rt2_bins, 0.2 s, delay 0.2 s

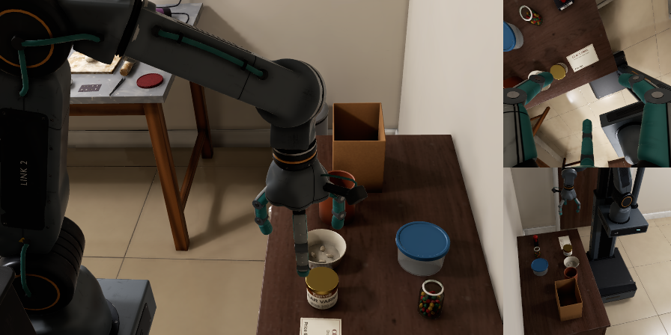R 121 -392 285, -2 -3 -100, -57 82 -1, 107, tips 0 -64 147, 52 30 147, -52 30 147. Camera -516 -436 921, 78 13 -61, 11 -99 -8

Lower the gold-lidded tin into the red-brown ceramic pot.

0 144 125 111 125 128 194 97 128 132 128 126 127 128 130 127 128
